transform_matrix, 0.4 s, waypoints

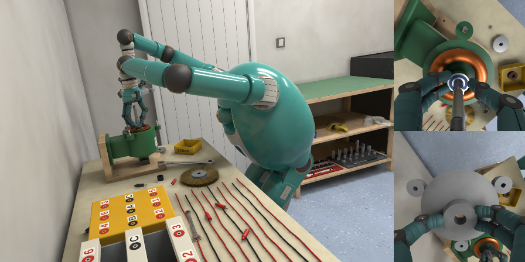R 512 -240 1108, 0 -1 -100, -88 48 0, 38, tips 0 -28 130, 12 28 131, -12 27 131. L 536 8 998, 0 0 -100, -82 -57 0, 24, tips 0 21 145, 12 -20 146, -12 -21 146. Base. Camera 577 1176 1282, -23 -93 -29, -96 27 -12
right matrix: -0.479 -0.878 -0.002 0.512 -0.878 0.479 -0.011 -0.240 0.010 -0.003 -1.000 1.108; gripper: 0.038; thumb: 0.000 -0.028 0.130; index: 0.012 0.028 0.131; middle: -0.012 0.027 0.131
left matrix: 0.568 -0.823 -0.002 0.536 -0.823 -0.568 -0.005 0.008 0.003 0.004 -1.000 0.998; gripper: 0.024; thumb: 0.000 0.021 0.145; index: 0.012 -0.020 0.146; middle: -0.012 -0.021 0.146
base: 0.000 0.000 0.000

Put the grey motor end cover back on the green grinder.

right matrix: -0.479 -0.878 -0.002 0.512 -0.878 0.479 -0.011 -0.239 0.010 -0.004 -1.000 1.110; gripper: 0.024; thumb: 0.000 -0.011 0.122; index: 0.012 0.012 0.125; middle: -0.012 0.013 0.125
left matrix: 0.568 -0.823 -0.001 0.536 -0.823 -0.568 -0.005 0.008 0.003 0.004 -1.000 0.998; gripper: 0.008; thumb: 0.000 -0.015 0.124; index: 0.012 0.010 0.132; middle: -0.012 0.009 0.132
